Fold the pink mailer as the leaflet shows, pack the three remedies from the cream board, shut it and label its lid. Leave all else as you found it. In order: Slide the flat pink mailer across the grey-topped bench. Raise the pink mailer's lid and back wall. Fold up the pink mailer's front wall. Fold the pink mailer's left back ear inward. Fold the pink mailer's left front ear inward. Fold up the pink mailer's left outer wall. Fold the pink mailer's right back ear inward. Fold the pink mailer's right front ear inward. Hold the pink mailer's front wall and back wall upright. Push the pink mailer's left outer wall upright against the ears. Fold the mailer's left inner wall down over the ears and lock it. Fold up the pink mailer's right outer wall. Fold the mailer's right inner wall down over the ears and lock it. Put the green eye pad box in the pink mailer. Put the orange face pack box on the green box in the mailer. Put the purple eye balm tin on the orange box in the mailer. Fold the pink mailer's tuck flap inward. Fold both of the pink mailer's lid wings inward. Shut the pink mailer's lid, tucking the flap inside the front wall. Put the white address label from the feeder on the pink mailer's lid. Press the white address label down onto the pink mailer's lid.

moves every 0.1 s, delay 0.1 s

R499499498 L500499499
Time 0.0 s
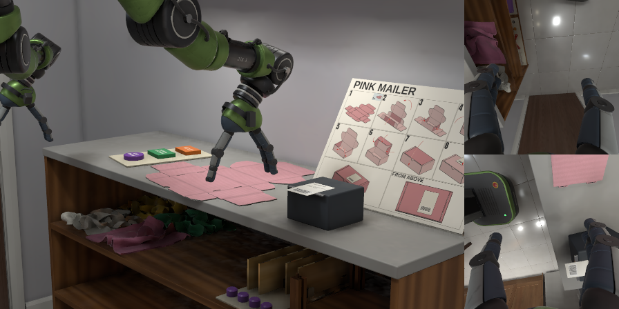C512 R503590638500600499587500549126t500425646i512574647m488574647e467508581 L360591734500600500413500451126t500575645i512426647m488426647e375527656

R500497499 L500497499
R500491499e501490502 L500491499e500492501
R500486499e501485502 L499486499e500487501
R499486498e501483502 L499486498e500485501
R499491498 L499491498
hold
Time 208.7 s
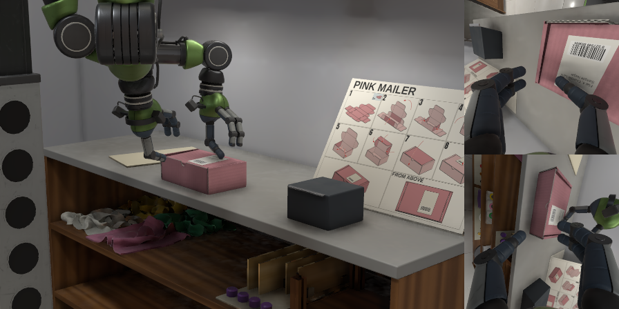C512 R460583673535567566531425559050t500466646i512533646m488533647e454514562 L495591701530578446445561557047t500531645i512467647m488467647e405523701

L469467518506496497500t500501500
L454467527509495496500
L445470531511494495500t500499500
L440474534512493495500
L439476535513493495500
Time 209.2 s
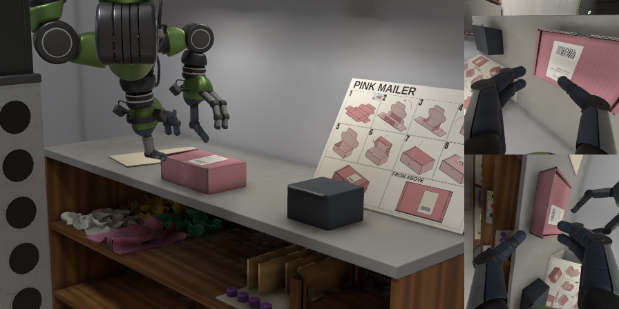C512 R461582673534567566531426560050t500466646i512533646m488533647e454514562 L484580709536581454444558559051t500535645i512467647m488467647e391526698

L439477536513492496500
L441478535513493496500
L449481530512493496500
L459485524510495497500
L474490515
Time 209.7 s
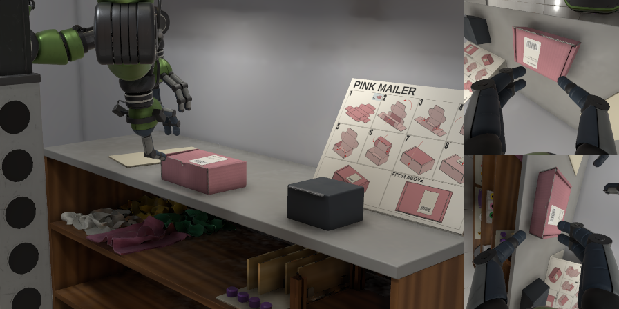C512 R461582673534567566531426560050t500466646i512533646m488533647e453514562 L461571723545585473441551563050t500534646i512467647m488467647e369527690

hold
hold
hold
hold
hold
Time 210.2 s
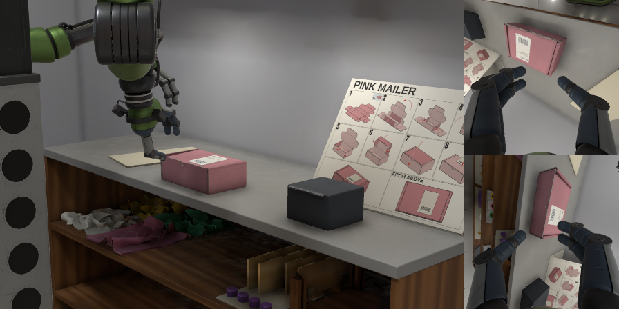C512 R460582673534567566531426560050t500466646i512533646m488533647e454514562 L455569727547586478440549564050t500534646i512467647m488467647e365526687

hold
hold
hold
hold
hold
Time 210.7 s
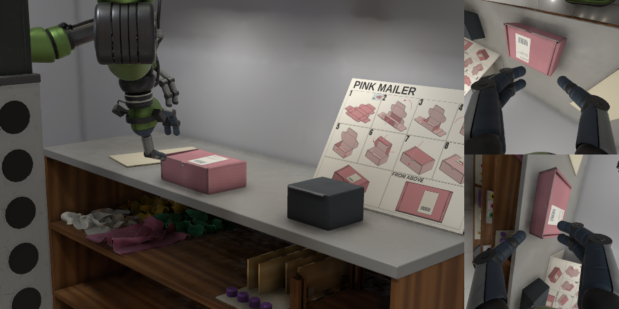C512 R460582673534567566531426560050t500466646i512533646m488533647e454514562 L455569727547586478440549564050t500534646i512467647m488467647e365526687

hold
hold
hold
hold
hold
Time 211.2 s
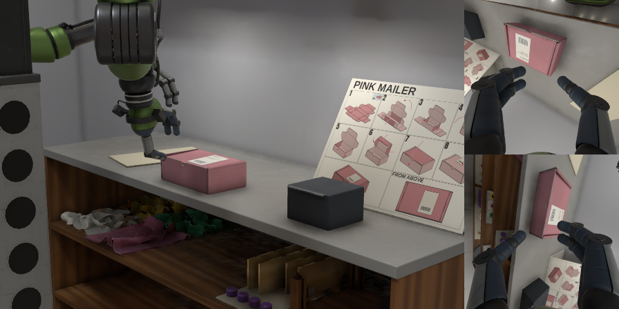C512 R460582673534567566531426560050t500466646i512533646m488533647e454514562 L455569727547586478440549564050t500534646i512467647m488467647e365526687

done
